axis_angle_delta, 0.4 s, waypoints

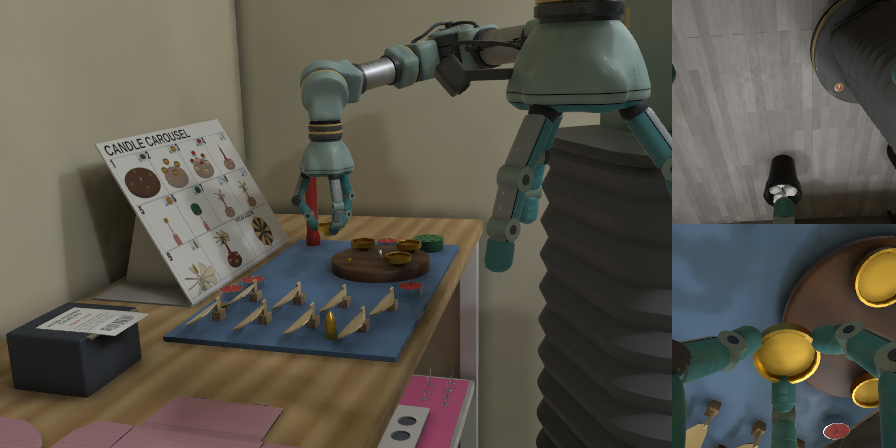R 430 -469 97, 1 0 -100, -94 34 -1, 37, tips 0 -25 145, 23 15 146, -23 13 145. L 347 289 255, 0 0 -100, 0 -100 0, 142, tips 0 82 147, 71 -41 147, -71 -41 147. Base. Camera 590 781 389, -13 -96 -23, -99 15 -4

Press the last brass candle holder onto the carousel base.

right position: -3.0 2.5 0.1; rotation: 0.63 0.78 -0.03 0.5; gripper: 2.3; thumb: 0.0 2.9 -1.7; index: -3.8 -2.5 -2.9; middle: 3.8 -2.0 -2.7
left position: 0.1 0.0 0.0
base: 0.0 0.0 0.0
